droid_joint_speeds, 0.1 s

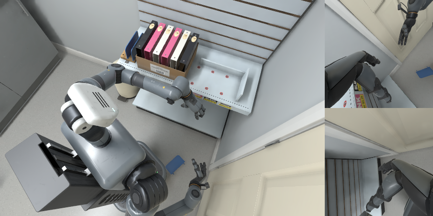R joints -41 13 9 96 -93 40 -140, 351 -281 609, 60 78 -17, 38 -47 -80, 96, tips 17 -13 122, 29 106 123, 6 107 125, -18 107 121. L joints 44 34 -56 113 55 -68 -6, 491 -53 780, 9 9 -99, -20 98 7, 96, tips 16 11 122, 28 -100 125, 6 -105 125, -18 -105 121. Torso joints 546. Base. Camera 89 -253 1752, 28 30 -91, 74 -68 0

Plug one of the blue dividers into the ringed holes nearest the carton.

[0.00, 0.00, 0.00, 0.00, 0.00, 0.00, 0.00, 0.00, 0.000, 0.000, 0.000, 0.000, 0.000, 0.000, 0.000, 0.000, 0.000, 0.000, 0.000, 0.000, -0.28, -0.19, -0.35, -0.16, -0.39, 0.36, -0.06, 0.00, 0.000, 0.000, 0.000, 0.000, 0.000, 0.000, 0.000, 0.000, 0.000, 0.000, 0.000, 0.000, 0.000, 0.000, 0.000, 0.00]
